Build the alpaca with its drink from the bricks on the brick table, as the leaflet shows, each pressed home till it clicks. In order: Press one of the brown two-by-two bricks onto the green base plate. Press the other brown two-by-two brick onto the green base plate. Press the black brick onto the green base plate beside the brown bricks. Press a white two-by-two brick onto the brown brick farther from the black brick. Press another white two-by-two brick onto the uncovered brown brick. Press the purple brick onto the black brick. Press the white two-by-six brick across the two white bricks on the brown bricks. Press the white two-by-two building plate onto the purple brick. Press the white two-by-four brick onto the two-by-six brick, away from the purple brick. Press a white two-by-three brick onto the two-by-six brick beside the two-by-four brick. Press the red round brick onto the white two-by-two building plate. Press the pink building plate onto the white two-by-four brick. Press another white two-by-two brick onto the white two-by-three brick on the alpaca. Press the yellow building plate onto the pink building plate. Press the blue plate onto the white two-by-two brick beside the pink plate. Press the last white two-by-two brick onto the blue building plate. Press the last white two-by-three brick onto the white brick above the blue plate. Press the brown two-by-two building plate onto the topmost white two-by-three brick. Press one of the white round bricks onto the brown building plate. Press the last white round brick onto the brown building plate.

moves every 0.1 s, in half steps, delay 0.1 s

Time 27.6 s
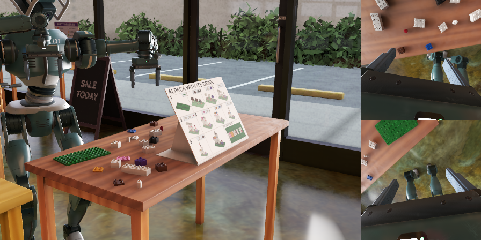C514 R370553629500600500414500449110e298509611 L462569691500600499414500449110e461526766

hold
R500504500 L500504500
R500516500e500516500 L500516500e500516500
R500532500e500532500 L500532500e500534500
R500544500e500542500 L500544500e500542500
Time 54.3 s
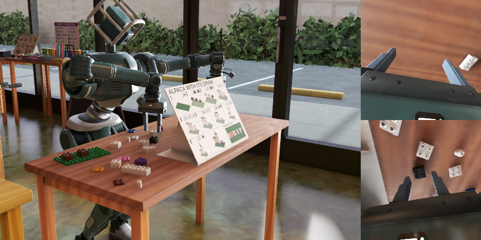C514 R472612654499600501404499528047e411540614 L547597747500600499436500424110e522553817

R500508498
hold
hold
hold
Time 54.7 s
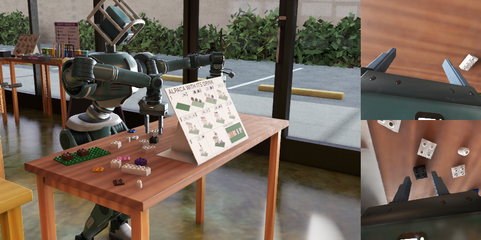C514 R473614654499600501404499528047e412541614 L547597747500600499436500424110e522553817

R500508500500498498500
R500518500
R500526500498498500500
R500528500498498500500
R500524500
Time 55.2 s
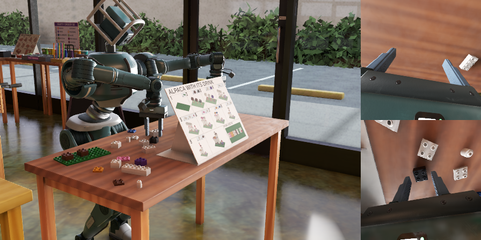C514 R473617654500600500404500527047e413543613 L547597747500600499436500424110e522553817

R500520500
R500514500
R500508500
R500502500
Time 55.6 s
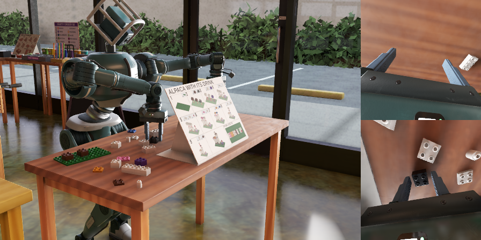C514 R473622654500600500404500526047e414545613 L547597747500600499436500424110e522553817

hold
R500500500500500500460
R500500500500500500460
R500500500500500500460
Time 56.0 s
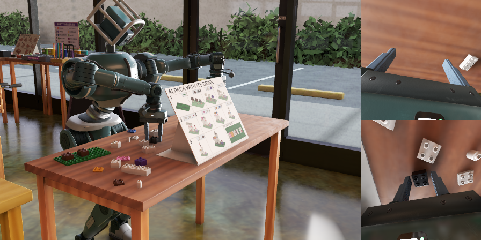C514 R473622654500600500404500526042e414545613 L547597747500600499436500424110e522553817

R500500500500500500467
hold
hold
R500490500
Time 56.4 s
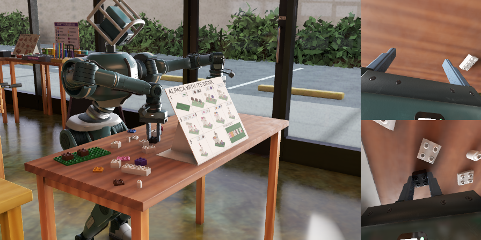C514 R473622654500600500404500526030e414545613 L547597747500600499436500424110e522553817

R498478498
R485462490500506500500
R468454478500510500500
R446458464500514500500e427480484
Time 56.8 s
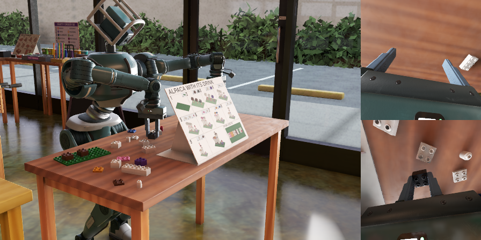C514 R471616653500600500404500529030e411543613 L547597747500600499436499424110e522553817

R429468452500520500500e407486484
R419480447502522500500e397498487
R417488447502524502500
R418492445500524502500
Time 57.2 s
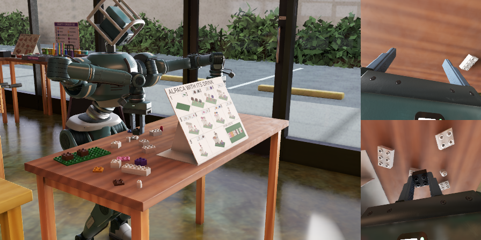C514 R455610642501600501410500543030e391541609 L547597747500600499436499424110e522554817

R416496444500524502500
R418500445500524502500
R418502445500524500500
R419506447500520500500
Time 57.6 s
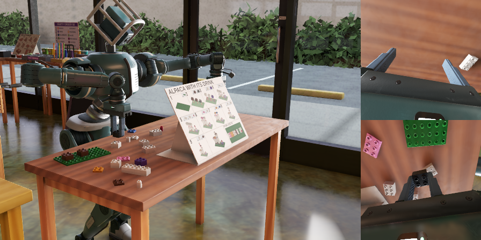C514 R437609629500600501420500559030e367546610 L547597747500600499436499424110e522554817

R421514449500518502500
R440524459498514502500
R463532474498508502500
R483528488500504502500
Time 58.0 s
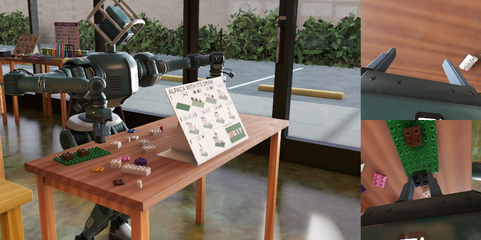C514 R422613619501600500427500569030e348555616 L547597747500600499436499424110e522554817

R494522495
R500512500
hold
hold
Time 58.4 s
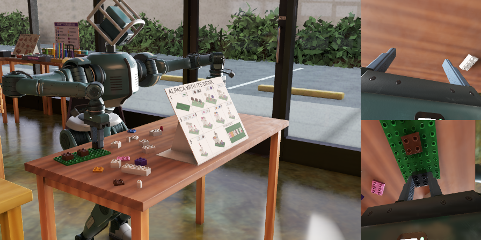C514 R421616619500600500428500570030e346557617 L547597747500600499436500424110e522553817

hold
R496504496
R495510493
R494512495
R498508498
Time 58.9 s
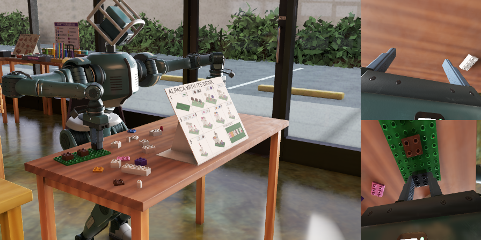C514 R420618618500600500428500570030e345557618 L547597747500600499436500424110e522553817

R500506500
R502508500
R500508500
R500508500
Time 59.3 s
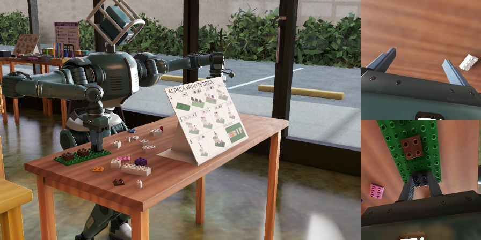C514 R420619618500600500428500570030e345557618 L547597747500600499436500424110e522553817

R500512500
R500518500
R500518500
R498520500
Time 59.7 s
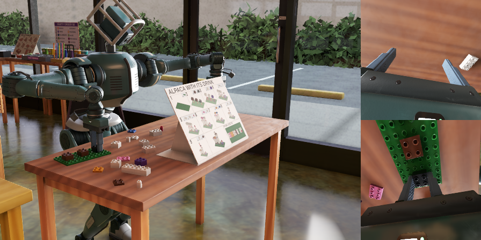C514 R420620618500600500428500570030e346557618 L547597747500600499435499424110e522553817

hold
R498522500
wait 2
R500512500
R500504500502500500510
R500502500
hold
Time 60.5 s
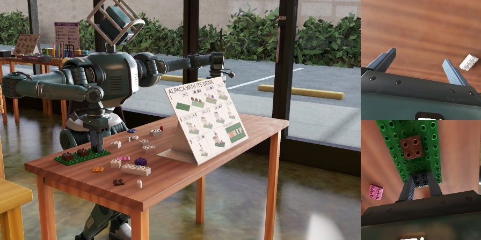C514 R420620618500600500428500570034e346557618 L547597747500600499436500424110e522554817

hold
hold
hold
R500488500
R500474498500498500500
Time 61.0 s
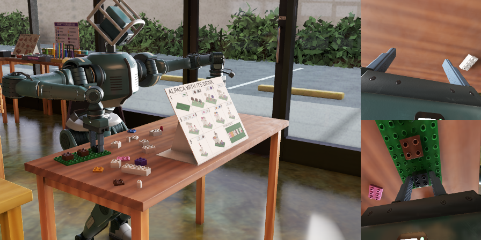C514 R420620618500600501428499570040e346557618 L547597747500600499436500424110e522553817

R510458483500490500500
R522450464498482500507e521478490
R534460447498474500500e532470483
R539474436500466500500
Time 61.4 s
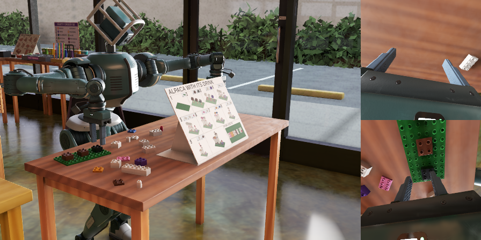C514 R423611612500600500422500562047e347555617 L547597747500600499436500424110e522554817

R539488434500464500500
R539494436498464500500
R539496438498462500500
R541498436498462500500
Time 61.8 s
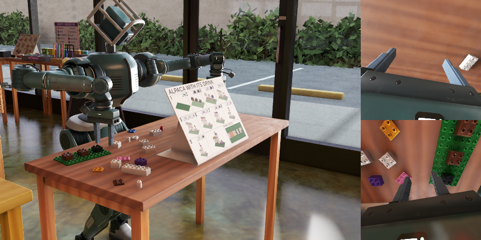C514 R432608598500600500408500538047e357550612 L547597747500600499436500424110e522554817

R541502434498464500500
R539508434498468500500
R532516447498476500500e545494491
R520522466500484500500e531494495
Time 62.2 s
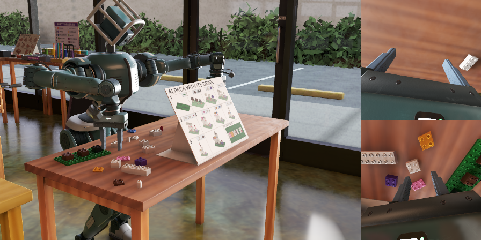C514 R442609584500600500401500514047e369548609 L547597747500600499436500424110e522554817

R508518485500492500500e514500498
R502514496
R500508500
hold
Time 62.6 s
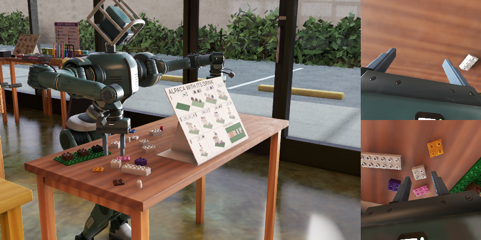C514 R443613581500600500400500508047e374548608 L547597747500600499436500424110e522553817

hold
hold
R504508500500498498500
R506518501
R504528500500498500500
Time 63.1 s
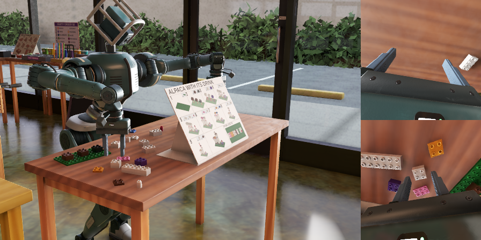C514 R444614581500600500400500508047e374548608 L547597747500600499436500424110e522553817

R504530500
R502526500
R500522500
R500514500
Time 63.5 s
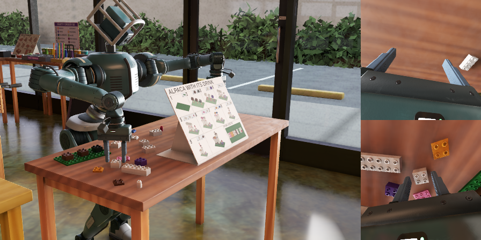C514 R444620581500600500400500507047e375550608 L547597747500600499436500424110e522553817

R500508500
hold
hold
R502500500500500500460
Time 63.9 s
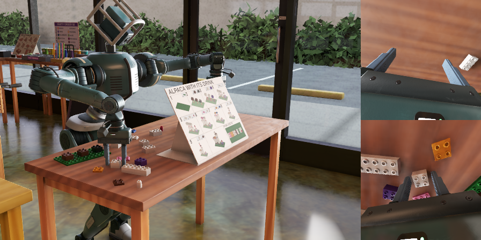C514 R444622581500600500400500507047e376551608 L547597747500600499436500424110e522553817

R502500500500500500460
R500500500500500500460
R500500500500500500467
hold
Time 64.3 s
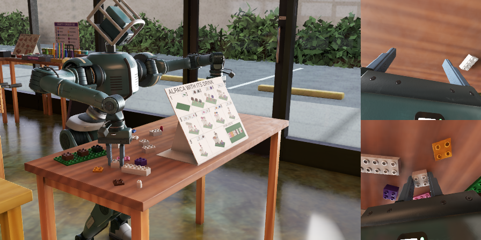C514 R445622581500600500400500507031e376551608 L547597747500600499436500424110e522553817

hold
R498488500
R496474502500502500500
R481460506500510500500
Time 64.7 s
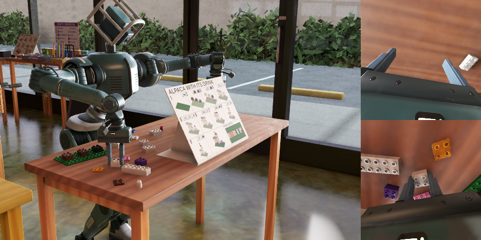C514 R444620581501600500400501507030e376551608 L547597747500600499436500424110e522553817

R460450512500520500500
R440454518500528500500
R425464522502534500500
R423476524502536500500
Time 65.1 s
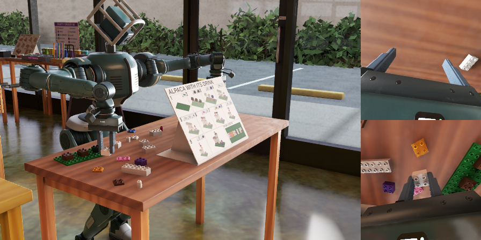C514 R434610584501600499403501524030e366549610 L547597747500600499436499424110e522553817

R423482524502536502500
R423486522502534502500
R423490522500534500500
R419494525500536500500
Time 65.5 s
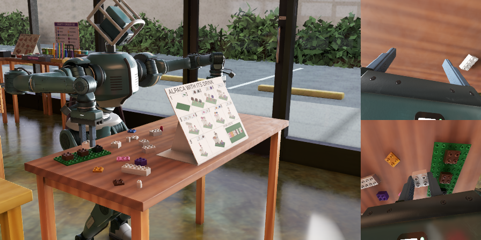C514 R417606589500600500413500550030e349554616 L547597747500600499436499424110e522553817

R417498525502534500500
R431514521502526500500
R452528515502518502500
R475530507
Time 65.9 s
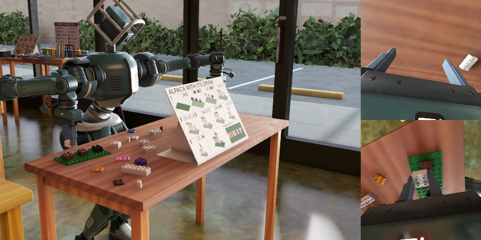C514 R400608594501600500427501568030e334562626 L547597747500600499436499424110e522553817

R492522501500502500500
R500512500
hold
hold
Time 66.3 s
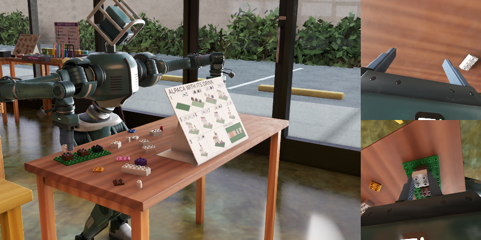C514 R398612594500600500428500570030e332564628 L547597747500600499436500424110e522553817

hold
R498504502e500506502
R496508504500500502500e500508502
R498510502e498504502
R500508500e500502500
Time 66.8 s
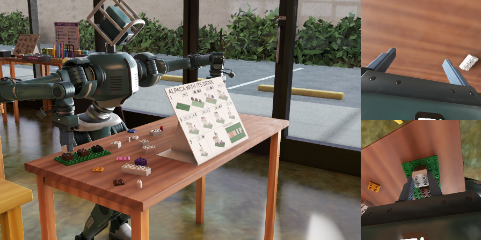C514 R398613594499600500428500570030e332565628 L547597747500600499436500424110e522553817

R500508500
R500506500
R500508500
R500508500
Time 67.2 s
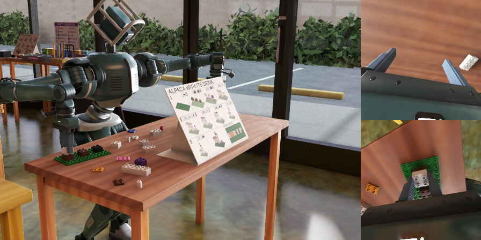C514 R398614594499600500428500570030e332565628 L547597747500600499436500424110e522554817

R500512500
R500518500
R500522500
R500522500
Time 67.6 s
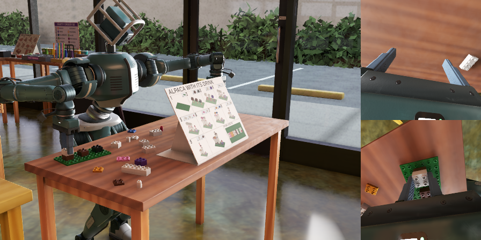C514 R398615594499600499428500570030e332565628 L547597747500600499436499424110e522554817

hold
hold
R498512500
R498502500502500500510
R500500500
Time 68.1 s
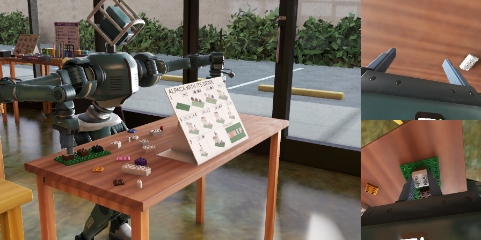C514 R398615594499600499428500570030e331565629 L547597747500600499436499424110e522554817

R500500500
hold
hold
hold
R500488500
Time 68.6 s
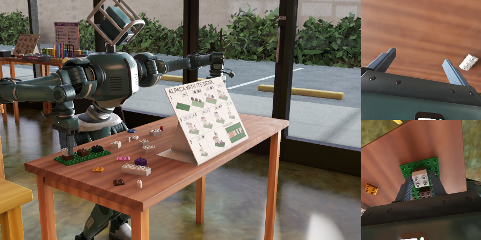C514 R398615594499600500428499570040e331565629 L547597747500600499436500424110e522554817

R504474502
R518462518500494500500
R534460538500488500507
R554468560500480500500
